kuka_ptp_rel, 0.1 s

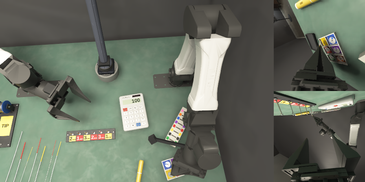R joints 51 -61 173 -11 78 -6, 206 -72 112, 45 88 -18, -89 44 -6, 75. L joints 2 -1 140 -3 83 61, 427 229 36, 68 -15 -72, -57 51 -65, 2. Camera 393 120 701, -38 1 -92, 6 100 -2

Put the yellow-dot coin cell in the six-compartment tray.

L: PTP_REL {A1 -0.02, A2 0.54, A3 0.56, A4 -1.24, A5 0.00, A6 0.16}
L: GRIP(0.0)
